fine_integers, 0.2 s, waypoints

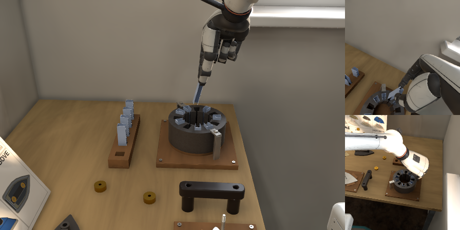R 399 -456 178, 22 5 -98, -13 -99 -8, 6, tips 21 46 176, 23 82 178, 9 64 89, -15 60 79, -31 59 72. Base. Camera 551 370 518, -8 -87 -48, -100 8 1
39861,-45637,17803,-30545,2086,-3287,620,2141,4551,17613,2281,8187,17768,925,6416,8905,-1457,6039,7948,-3120,5932,7218,0,0,0

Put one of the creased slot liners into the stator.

39766,-45600,17502,-30577,2226,-3106,0,2221,5273,17438,2358,7589,17575,918,6411,8883,-1483,6040,7956,-3047,5886,7275,5,7,-2
